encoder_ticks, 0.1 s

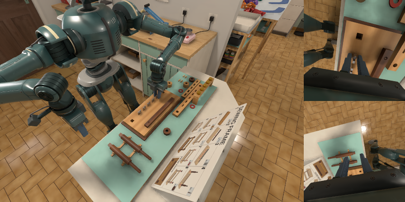R joints 96 80 -85 116 -85 99 -53, 372 -370 242, 0 0 -100, -100 0 0, 34. L joints 74 31 -94 110 72 -84 -9, 380 80 64, 0 1 -100, 100 -1 0, 18. Torso joints 416. Base. Camera 762 -433 712, -43 52 -74, 78 62 -2
3137,2958,1082,3371,1087,3176,1444,34,2885,2395,979,3303,2869,1092,1941,18,416,0,0,2048

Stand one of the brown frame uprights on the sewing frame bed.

3134,2951,1080,3366,1087,3176,1458,42,2887,2397,982,3305,2873,1089,1941,18,416,0,0,2048
